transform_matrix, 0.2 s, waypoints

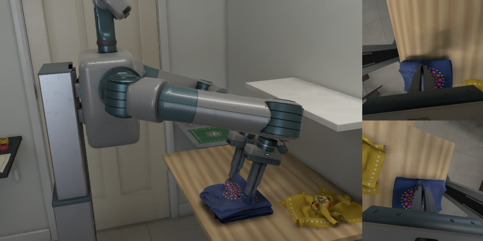R 490 -168 102, -33 -1 -94, -94 -3 33, 8. L 487 -23 102, -33 -1 -94, 94 2 -33, 7. Base. Camera -22 -1296 764, 23 93 -30, 97 -25 -5
right matrix: 0.030 -0.943 -0.332 0.490 -1.000 -0.029 -0.008 -0.168 -0.002 0.332 -0.943 0.102; gripper: 0.008
left matrix: -0.025 0.943 -0.331 0.487 1.000 0.023 -0.008 -0.023 0.000 -0.331 -0.944 0.102; gripper: 0.007
base: 0.000 0.000 0.000

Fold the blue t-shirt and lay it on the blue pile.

right matrix: 0.030 -0.913 -0.407 0.515 -1.000 -0.024 -0.019 -0.168 0.008 0.407 -0.913 0.080; gripper: 0.005
left matrix: -0.025 0.910 -0.413 0.511 1.000 0.022 -0.011 -0.023 -0.001 -0.413 -0.911 0.080; gripper: 0.005
